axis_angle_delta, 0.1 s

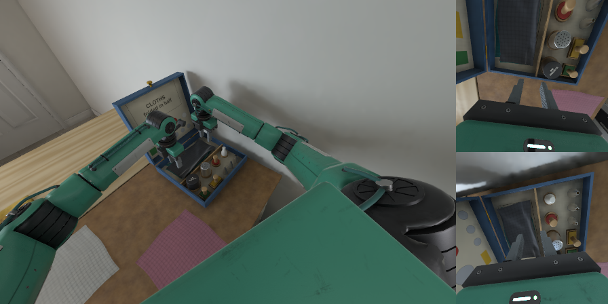R 693 -267 939, 5 2 -100, -93 -37 -5, 37. L 620 -92 939, 1 -1 -100, -93 -36 0, 36. Base. Head -31 49. Camera 124 -43 1518, 56 -34 -75, -52 -85 0

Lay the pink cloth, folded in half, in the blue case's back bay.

right position: -3.1 2.7 -0.6; rotation: 0.41 -0.91 -0.04 2.5; gripper: 4.1
left position: -3.0 2.8 -0.6; rotation: 0.19 0.98 -0.08 0.6; gripper: 4.0
base: 0.0 0.0 0.0
